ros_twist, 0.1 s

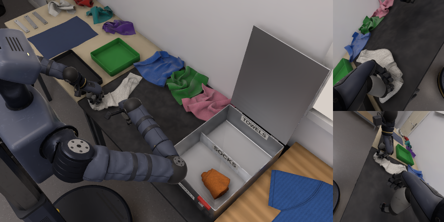R 404 18 914, 0 0 -100, 33 94 0, 50, tips 15 14 124, 21 80 125, 4 79 125, -13 80 121, -28 82 109. L 385 269 822, -14 6 -99, -90 42 15, 5, tips 15 -35 124, 21 -53 125, 4 -56 125, -13 -51 122, -28 -53 109. Base. Camera -26 -738 2062, 41 46 -79, 73 -68 -1

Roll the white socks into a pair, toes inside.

right_twist: {linear: {x: 0.000, y: 0.000, z: 0.000}, angular: {x: 0.00, y: 0.00, z: 0.00}}
right_gripper: {position: 0.050}
right_thumb: {thumb_x: 0.000, thumb_y: 0.000, thumb_z: 0.000}
right_index: {index_x: 0.000, index_y: 0.000, index_z: 0.000}
right_middle: {middle_x: 0.000, middle_y: 0.000, middle_z: 0.000}
right_ring: {ring_x: 0.000, ring_y: 0.000, ring_z: 0.000}
right_little: {little_x: 0.000, little_y: 0.000, little_z: 0.000}
left_twist: {linear: {x: -0.021, y: 0.002, z: 0.017}, angular: {x: 0.20, y: 0.41, z: 0.03}}
left_gripper: {position: 0.041}
left_thumb: {thumb_x: 0.000, thumb_y: 0.072, thumb_z: -0.005}
left_index: {index_x: 0.000, index_y: -0.052, index_z: -0.008}
left_middle: {middle_x: 0.000, middle_y: -0.042, middle_z: -0.009}
left_ring: {ring_x: 0.007, ring_y: -0.116, ring_z: -0.008}
left_little: {little_x: 0.017, little_y: -0.055, little_z: -0.007}
cmd_vel: {linear: {x: 0.000, y: 0.000}, angular: {z: 0.00}}
